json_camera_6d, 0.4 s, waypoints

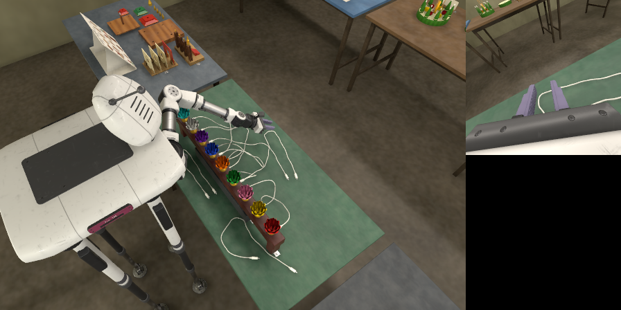R 209 -163 1743, 82 8 57, 27 81 -51, 29. Base. Camera 2248, -2 -57 -82
{"arm": {"position": [0.209, -0.163, 1.743], "rotation": [0.505, -0.576, -0.643, 0.272, 0.813, -0.515], "gripper": 0.029}, "base": [0.000, 0.000, 0.000]}

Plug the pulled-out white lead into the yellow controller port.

{"arm": {"position": [0.238, -0.155, 1.678], "rotation": [0.456, -0.362, -0.813, -0.152, 0.868, -0.473], "gripper": 0.029}, "base": [0.000, 0.000, 0.000]}
